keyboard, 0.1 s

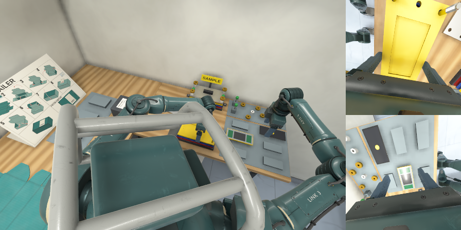R 463 657 467, 2 100 -1, -31 0 -95, 75. L 162 750 505, 0 100 1, 32 -1 95, 108. Base. Camera 1654, 2 77 63, 100 -2 0

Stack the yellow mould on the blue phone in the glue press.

L> f1 z2
